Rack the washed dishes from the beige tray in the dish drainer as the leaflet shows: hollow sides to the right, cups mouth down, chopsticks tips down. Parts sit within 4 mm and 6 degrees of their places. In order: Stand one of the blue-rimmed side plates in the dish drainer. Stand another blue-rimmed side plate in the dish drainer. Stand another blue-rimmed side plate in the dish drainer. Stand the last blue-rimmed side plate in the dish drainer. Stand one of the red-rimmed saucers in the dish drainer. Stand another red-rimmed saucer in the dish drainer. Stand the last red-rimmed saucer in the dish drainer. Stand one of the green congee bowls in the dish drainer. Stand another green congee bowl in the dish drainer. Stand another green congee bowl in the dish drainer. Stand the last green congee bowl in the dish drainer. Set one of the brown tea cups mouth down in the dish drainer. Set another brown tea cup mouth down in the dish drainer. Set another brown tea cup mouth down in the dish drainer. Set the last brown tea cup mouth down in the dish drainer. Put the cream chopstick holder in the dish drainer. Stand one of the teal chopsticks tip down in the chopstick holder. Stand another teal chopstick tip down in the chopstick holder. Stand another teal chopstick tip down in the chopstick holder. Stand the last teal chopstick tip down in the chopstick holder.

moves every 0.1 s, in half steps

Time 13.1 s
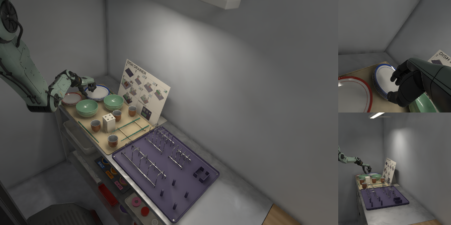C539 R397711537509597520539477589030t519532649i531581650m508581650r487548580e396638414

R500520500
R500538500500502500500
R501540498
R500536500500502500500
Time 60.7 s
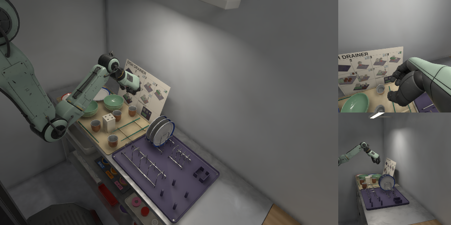C539 R466661490478588543597514522027t519533649i530579650m508579650r487549580e412646388

R402520569495466478500m500502500
R404528568495466478500m500501500
R406534564497466479500
R409542563497468479500
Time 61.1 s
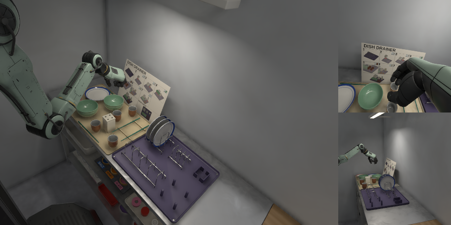C539 R445667505484593533589498546029t519532649i530580650m508581650r487549580e407646390

R410552562496468480500
R412558561496468480500
R418564559496470480500
R421572556496472480500
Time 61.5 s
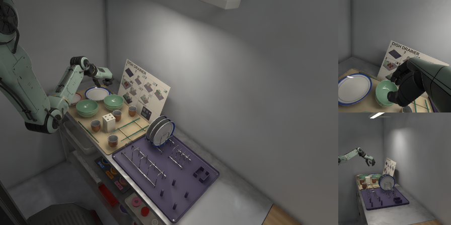C539 R425679518493596526574487566029t519532649i530580650m508581650r487549580e404645395

R425576553497472483500
R426580550497472483500
R434582547497474483500
R441582541498476486500
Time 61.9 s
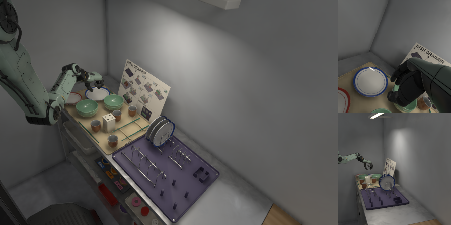C539 R409697529502598522555481581029t519532649i530580650m508581650r487549580e400643404

R446578536499480488500
R453574531499482488500
R467558524498486490500
R479540517500490496500
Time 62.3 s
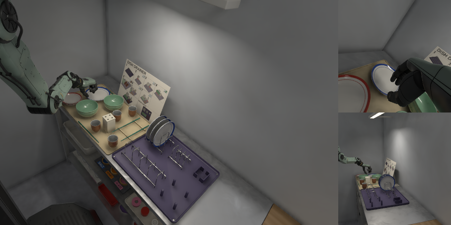C539 R398713536509598520541478588029t519532649i530580650m508581650r487549580e396639414

R491520509
R500506500500500500500
R503498499500500500500
hold
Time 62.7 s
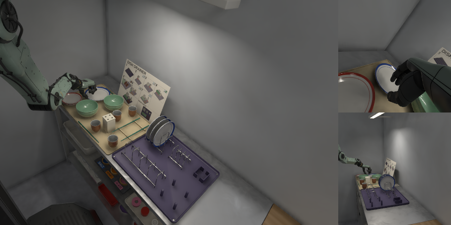C539 R397715537509597521539477589029t519532649i530580650m508581650r487549580e396638416

R502502501
R501514503
R501532503
R502540501
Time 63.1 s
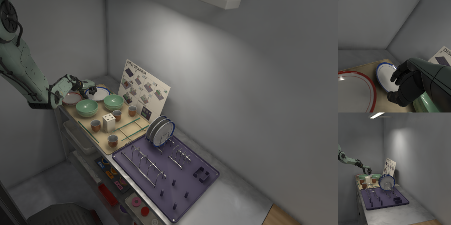C539 R397719537509597521539477589029t519532649i530580650m508581650r487549580e395636418

R502540501
R502528505
R504518506
hold
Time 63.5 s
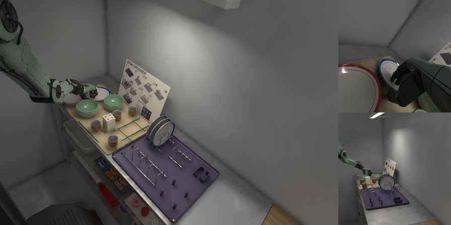C539 R398726538509597521539477589029t519532649i530580650m508581650r487549580e395633424

hold
hold
Rt500503500i500497500m500497500
Rt500505500i500495500m500495500
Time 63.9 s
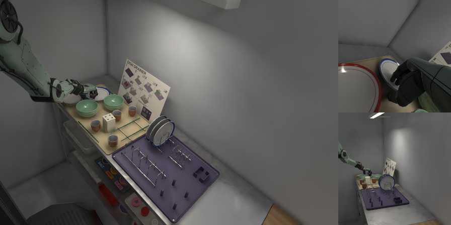C539 R398726538509597521539477589026t519534649i530579650m508579650r487549580e395633424

Ri500495500m500495500
Rt500504500i500495500m500495500
R500500500t500504500i500495500m500498500
Rt500504500i500495500m500500499
